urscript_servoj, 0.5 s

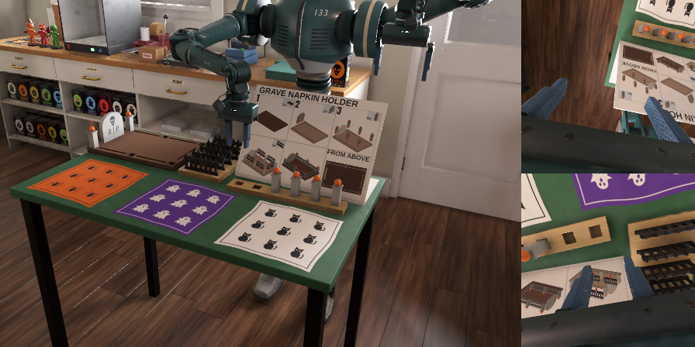R joints 78 21 -91 88 80 -85 65, 472 -53 135, 0 0 -100, 4 -100 0, 44. L joints -15 116 27 110 117 -90 30, 374 371 374, 0 0 -100, 0 -100 0, 110. Torso joints 459. Base. Camera 1615 552 634, -82 -38 -42, -43 90 2
servoj([1.3684, 0.3672, -1.5831, 1.5360, 1.3879, -1.4797, 1.1415]) # right
rq_move(153) # right
servoj([-0.2544, 2.0312, 0.4632, 1.9178, 2.0478, -1.5773, 0.5151]) # left
rq_move(0) # left
set_torso([0.459])
set_base([0.000, 0.000, 0.0000])

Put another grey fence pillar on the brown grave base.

servoj([1.3682, 0.3690, -1.5830, 1.5376, 1.3874, -1.4796, 1.1416]) # right
servoj([-0.2528, 2.0302, 0.4629, 1.9188, 2.0475, -1.5780, 0.5156]) # left
set_base([0.004, 0.018, 0.0009])
